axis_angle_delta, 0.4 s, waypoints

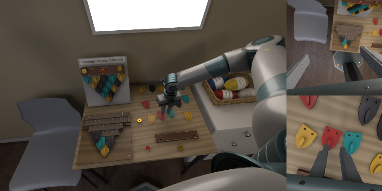R 503 -327 53, 0 0 -100, -7 -100 0, 28. L 610 168 690, 0 0 -100, 0 -100 0, 128. Base. Head -21 50. Camera 128 -30 768, 59 -23 -77, -37 -93 0

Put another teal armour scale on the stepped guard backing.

right position: 0.0 -4.9 -1.9; rotation: -0.27 0.04 0.96 0.7
left position: 0.0 0.0 0.0; rotation: -0.10 -0.99 0.14 0.1
base: 0.0 0.0 0.0
